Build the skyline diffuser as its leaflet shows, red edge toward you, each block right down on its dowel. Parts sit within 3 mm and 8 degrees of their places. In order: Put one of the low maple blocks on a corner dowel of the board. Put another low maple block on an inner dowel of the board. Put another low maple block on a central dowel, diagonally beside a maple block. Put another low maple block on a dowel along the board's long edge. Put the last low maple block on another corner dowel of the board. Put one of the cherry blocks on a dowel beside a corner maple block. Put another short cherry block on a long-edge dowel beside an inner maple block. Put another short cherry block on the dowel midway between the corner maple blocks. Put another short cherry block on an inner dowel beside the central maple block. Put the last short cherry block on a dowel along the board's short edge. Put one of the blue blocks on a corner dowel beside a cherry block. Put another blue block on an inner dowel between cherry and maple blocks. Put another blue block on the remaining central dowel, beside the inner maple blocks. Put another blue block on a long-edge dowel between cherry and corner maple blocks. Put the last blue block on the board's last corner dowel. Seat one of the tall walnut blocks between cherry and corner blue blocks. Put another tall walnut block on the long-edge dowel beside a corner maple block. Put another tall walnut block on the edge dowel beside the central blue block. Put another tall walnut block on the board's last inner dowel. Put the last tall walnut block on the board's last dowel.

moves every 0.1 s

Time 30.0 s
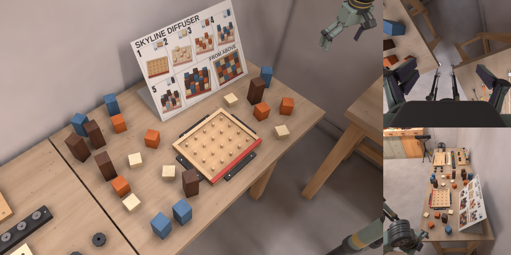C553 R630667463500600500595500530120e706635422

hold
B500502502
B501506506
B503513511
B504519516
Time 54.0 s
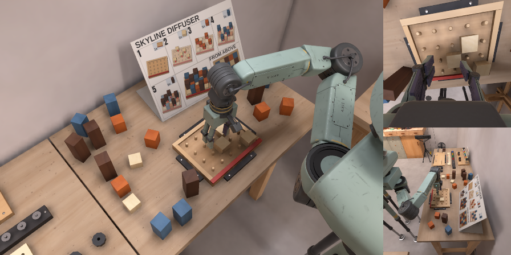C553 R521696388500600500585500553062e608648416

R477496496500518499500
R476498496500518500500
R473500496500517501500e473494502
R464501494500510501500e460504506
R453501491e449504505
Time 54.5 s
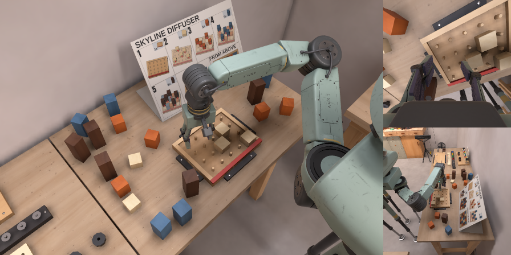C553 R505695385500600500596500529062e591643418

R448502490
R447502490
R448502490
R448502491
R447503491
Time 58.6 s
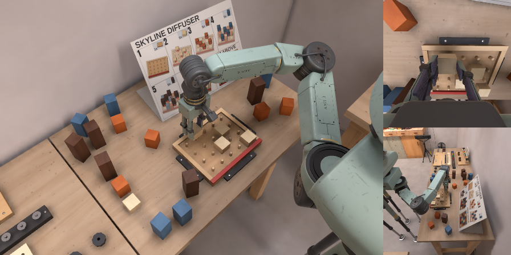C553 R505699397500600500574500567039e592651420

R503508501
R501505501
R500502500
R500502500
hold
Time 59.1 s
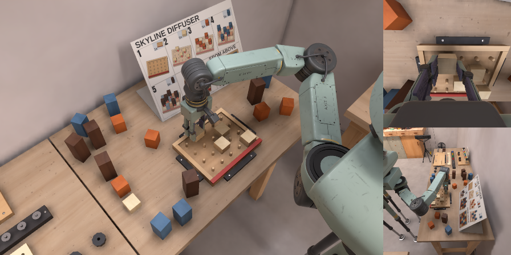C553 R506701398500600500574500567039e593652421

hold
hold
R500501500
R499504500
R500508500
R500511500
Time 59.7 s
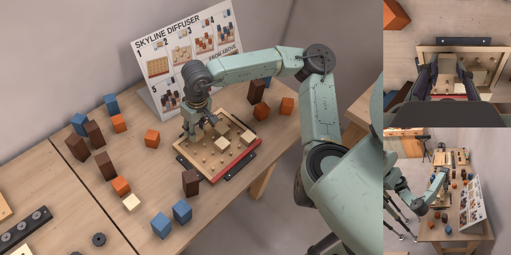C553 R506703398500600500574500567039e593653421

R500512500
R500510500
R500506500
hold
R500502500
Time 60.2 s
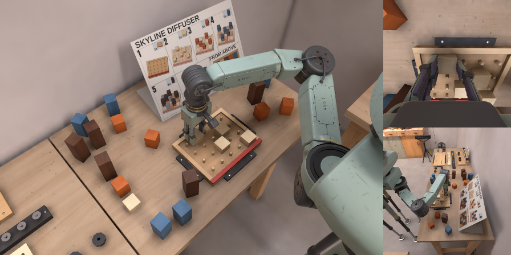C553 R506707398500600500574500567039e593655421

hold
R500502500500500500510
R500501500500500500508
hold
hold
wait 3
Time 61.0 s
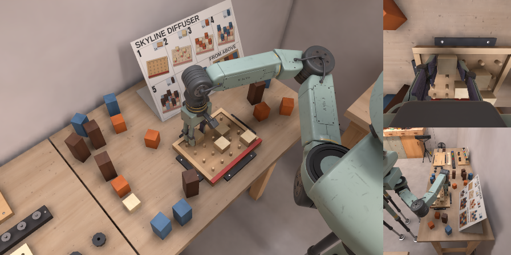C553 R506707398500600500574500567047e593655421

R499483499
R496468495500500500515
R485472482
R474488468
R467497461
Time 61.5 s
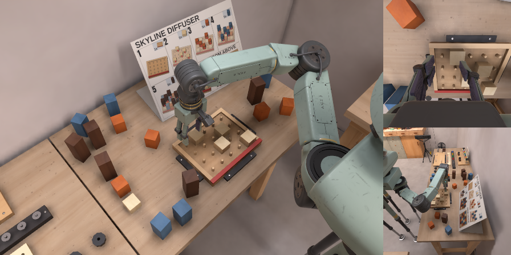C553 R500697390500600500574500567060e584649420

R467500461500499500500
R468500461
R468500461
R467500460e456490485
R467499461
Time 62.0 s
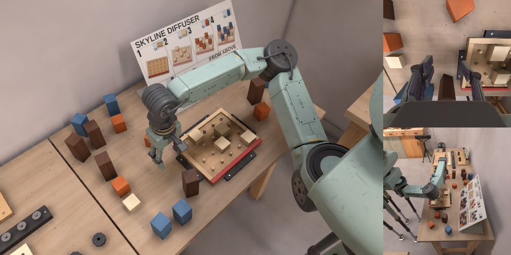C553 R482697370501600500573499568062e559644415

R468500461
R468500461
R467502460
R468503461e456514479
R471507466e461519481
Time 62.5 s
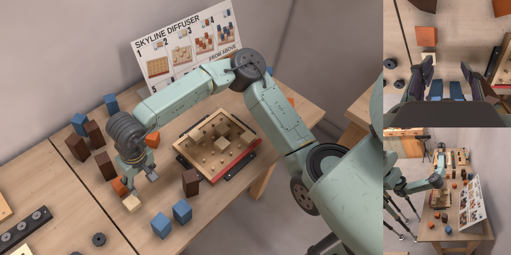C553 R464698349501600500573499568062e535644404

R476512471
R485513483
R494510493
R499506499
hold
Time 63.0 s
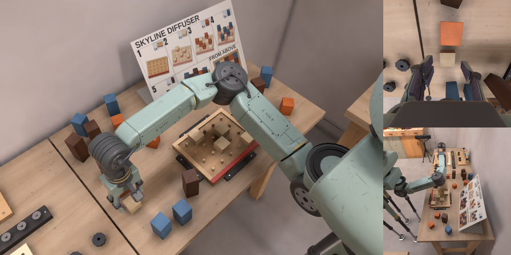C553 R457703340500600500573500568062e526649398

hold
hold
R500510501
R501520500500500500488
R501522500
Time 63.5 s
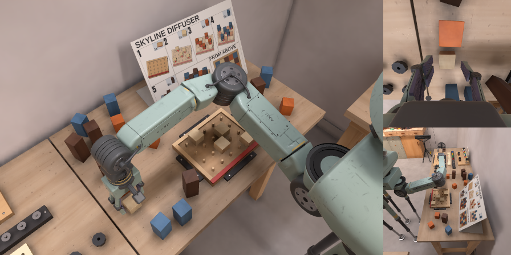C553 R457707341500600500573500568061e526651399

R500516500500500500469
R500508500
R500503500
hold
hold
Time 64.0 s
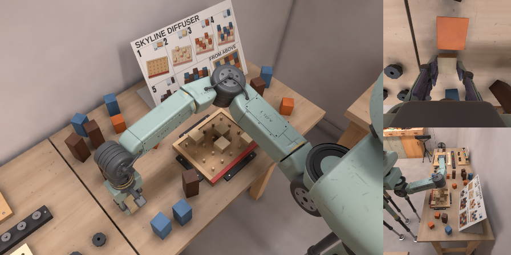C553 R458712341500600500573500568040e526653400

R502482501
R506462503
R514450507
R523453511500501500500
R533460515
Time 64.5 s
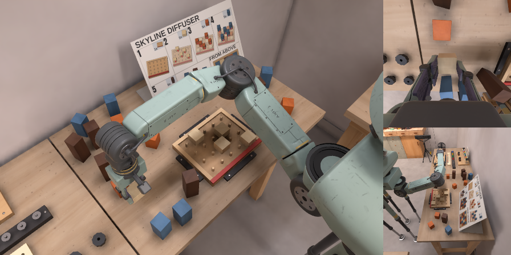C553 R463693343499600500574501568039e532644401

R541468518
R547479521
R550487523
R551491524
R551493523
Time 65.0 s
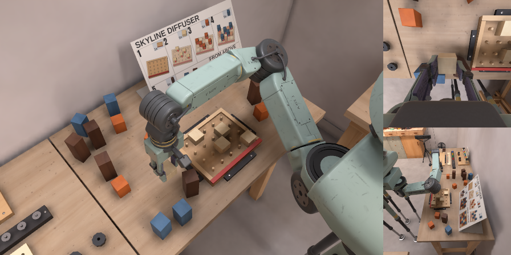C553 R488682354498600500574501567039e555640412

R552496523
R551501523
R550512523
R543524520e553512508
R532536514e547506503
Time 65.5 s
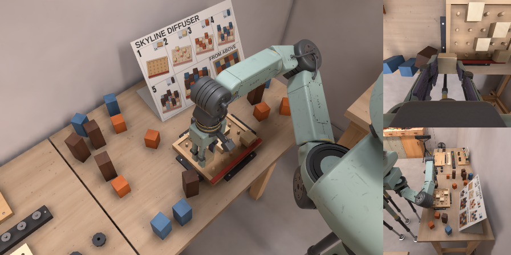C553 R514686366499600500574501567039e583647420

R519540508e529512503
R509532504e513514503
R503521501
R501511500
R500505500
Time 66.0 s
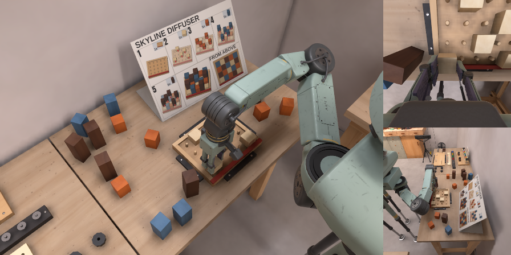C553 R519701368500600500574500567039e591652421

R500502500
R500502500
hold
hold
hold
R500501500
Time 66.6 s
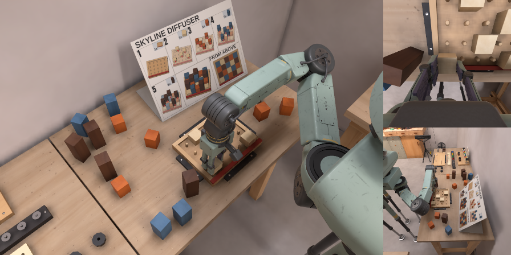C553 R519702368500600500574500567039e591653421

R500504500499500499500
R500508500
R500511500
R500512499
R500511499
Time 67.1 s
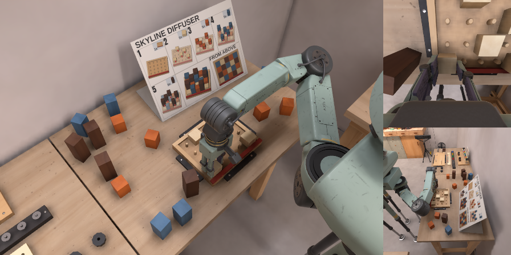C553 R519707367501600499574500567039e591655422

R500507500
hold
hold
R500502500500500500510
R500501500500500500508
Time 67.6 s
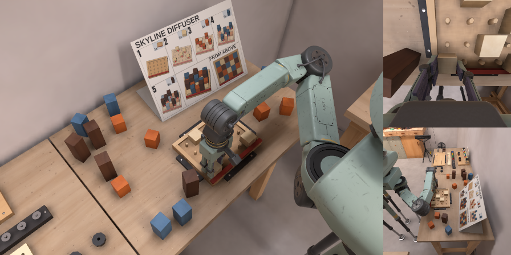C553 R519707367501600500574500567043e591655422

hold
hold
hold
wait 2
R502482503500502500500
R505466507500504501515
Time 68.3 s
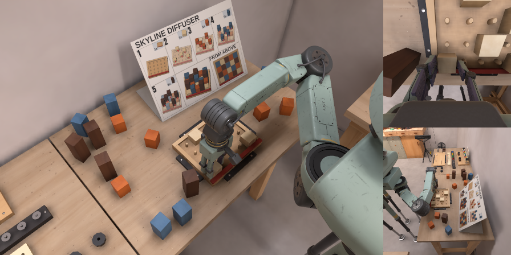C553 R520705368501600499575500567047e592654421

R513467517501509501500
R521479527500514500500
R526488534500515499500e548501491
R528494535500512499500e553492483
R530497537500507500500e553495479
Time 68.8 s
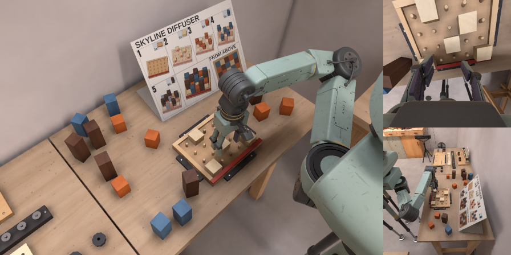C553 R531694382500600500587500549062e613651416

R532498540e552496475
R532498542e546501476
R532497541501500499500e540494473
R533497542e535498475
R532497541e530497476
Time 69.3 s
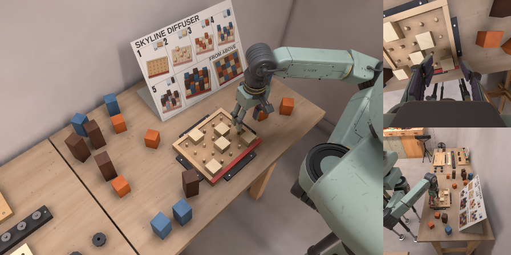C553 R549692403500600500588501547062e637651402

R531499541e526496477
R531501540e520501482
R529505538e516504486
R524509532e513496485
R515511519e508494489
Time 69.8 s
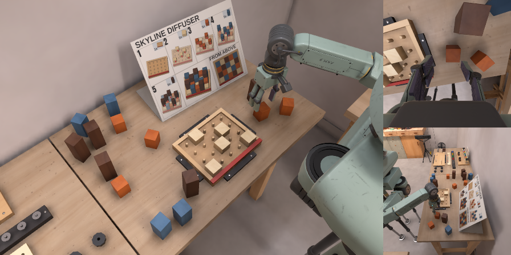C553 R565694424500600499588501547062e648650392

R506510507
R500507502
hold
hold
hold
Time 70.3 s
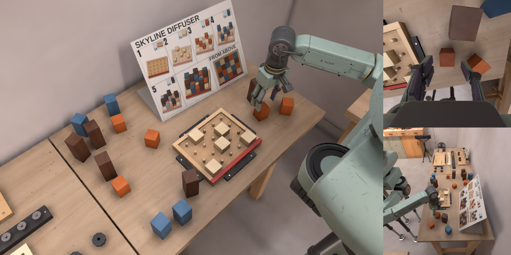C553 R566697425500600500588500547062e648650391

R500511500
R499522500500499500488
R499523500
R500518500500500500469
R500510500
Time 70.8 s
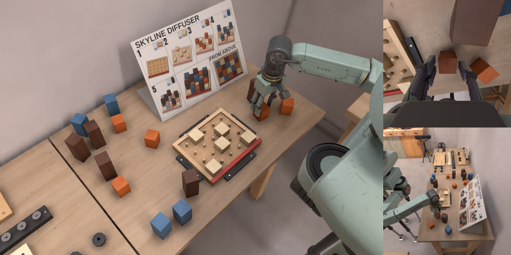C553 R566706425500600500588500548047e649655392

R500504500
hold
hold
R497488497500495500500
R493476494500491500500
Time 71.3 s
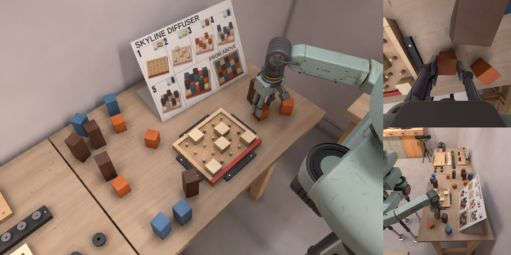C553 R566705425500600500587500550039e649655392

R491474490500488500500
R488479488500486500500
R483483483500488500500
R477483477500493500500e485484508
R472484472499497500500e481480509
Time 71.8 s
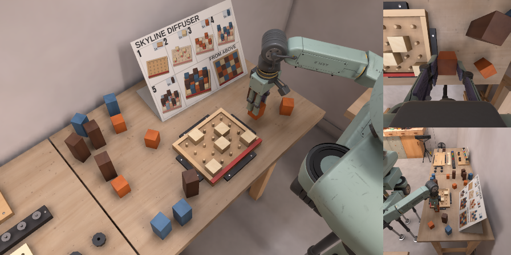C553 R557693417500600501575499566039e644649396

R469486469
R471493472
R476499475
R485504484
R493507493
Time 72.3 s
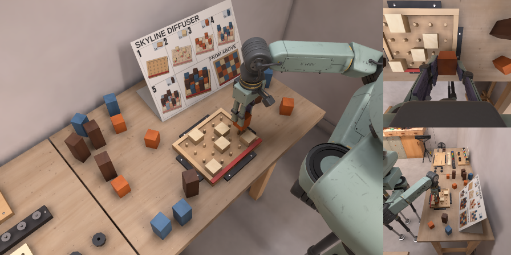C553 R544690404500600500574500567039e633641401

R498507498
R499505500
R500503500
R500502500
hold
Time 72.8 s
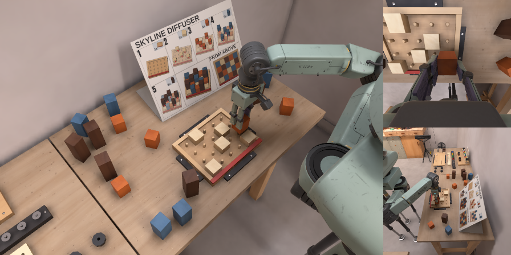C553 R543693403500600500574500567039e633643402

hold
R500502500
R500504500
R500509500
R500514500e502502500
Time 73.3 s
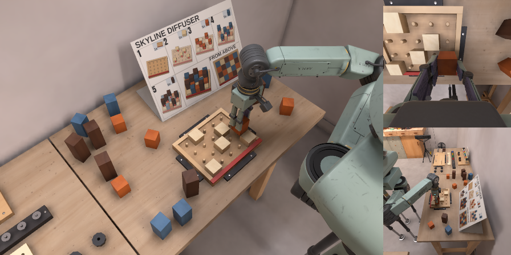C553 R543696403500600499574500567039e633643402

R501515500
R501513500
R500512500
R500510500
R500506500
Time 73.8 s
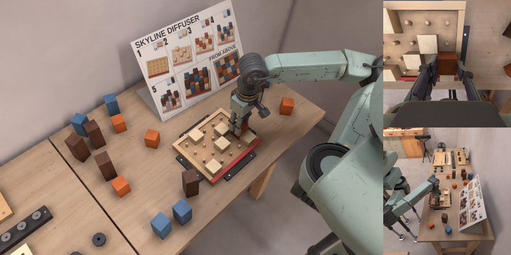C553 R543702403500600500574500567039e634645403

hold
hold
R500502500500500500510
R500501500500500500508
hold
R500499500
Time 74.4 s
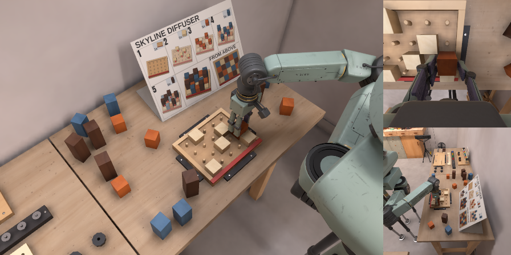C553 R543702403500600500574500567047e634646403

hold
hold
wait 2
R498483500500497500500
R494469499501494500515
R489472498500490500500
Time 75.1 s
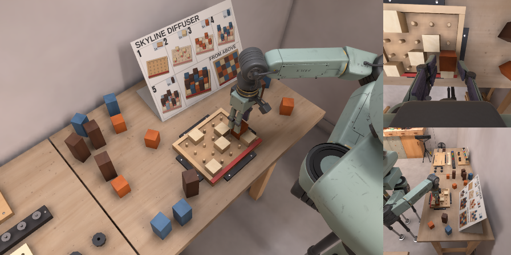C553 R542695403500600500571500570047e632643403

R484483498500485500500
R482491499500482500500
R481495498500481500500e479500512
R481497498500482500500
R481499498500483500500
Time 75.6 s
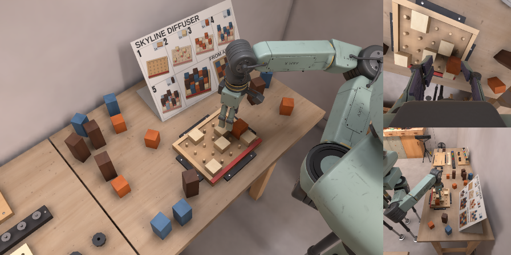C553 R533690402500600500546500589062e622643409

R477500498500484500500
R472500497500486500500
R462500496500492500500
R452501495
R447501495
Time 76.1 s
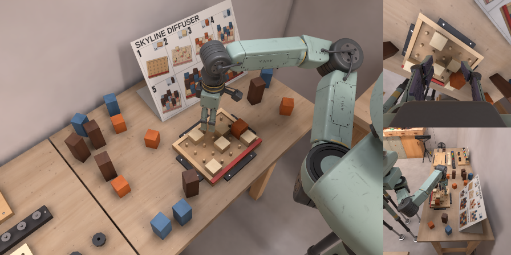C553 R515690401500600499528500596062e603643416

R447501494e446506510
R448501494501500501500e445509507
R447502494
R447503495
R448504494
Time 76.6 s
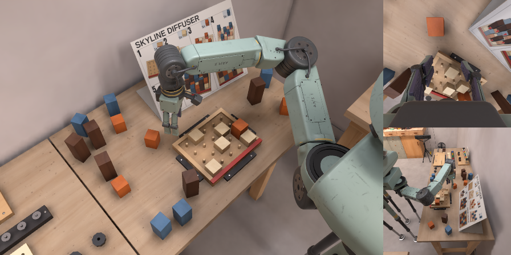C553 R487691398501600500528500596062e573644418

R452508495
R460511496
R475513498
R489512500
R497507501
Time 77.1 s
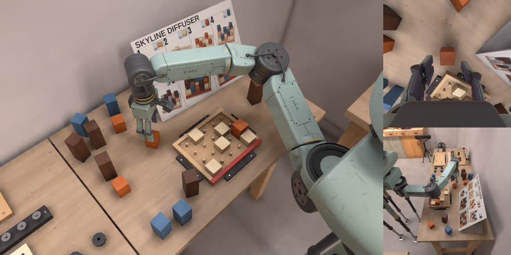C553 R469696396501600500528500596062e557647415

R500502500
hold
hold
R500512500
R500523500500500500488
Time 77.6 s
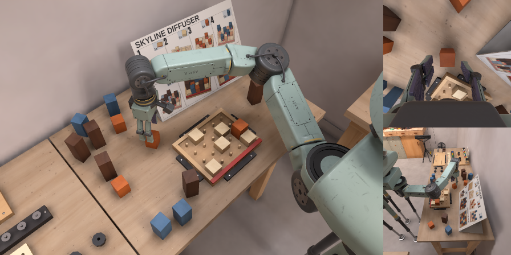C553 R469699396500600500528500596062e557648416

R501524500
R500517500500500500468
R500510500
hold
hold
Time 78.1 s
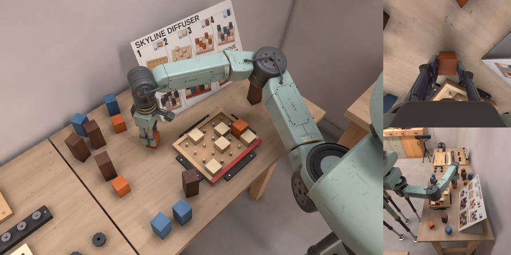C553 R469707396500600500528500596040e557652417

hold
R504488502500505500500
R508477503500511500500
R512476503500515500500
R513482503500518500500
